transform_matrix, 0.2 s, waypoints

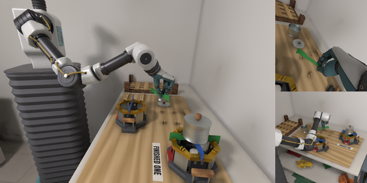R 591 -397 153, 8 2 -100, 95 31 8, 0, tips 15 40 124, 23 53 125, 6 52 125, -10 42 56, -22 42 51. Base. Camera 353 -969 391, 19 92 -35, 98 -20 1
matrix: -0.315 0.946 0.081 0.591 0.949 0.315 0.023 -0.397 -0.004 0.084 -0.996 0.153; gripper: 0.000; thumb: 0.015 0.040 0.124; index: 0.023 0.053 0.125; middle: 0.006 0.052 0.125; ring: -0.010 0.042 0.056; little: -0.022 0.042 0.051
base: 0.000 0.000 0.000

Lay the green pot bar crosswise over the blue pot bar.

matrix: -0.475 0.877 0.074 0.568 0.880 0.473 0.040 -0.395 0.000 0.084 -0.996 0.154; thumb: 0.016 0.054 0.119; index: 0.022 0.047 0.123; middle: 0.006 0.044 0.122; ring: -0.010 0.041 0.057; little: -0.021 0.041 0.051
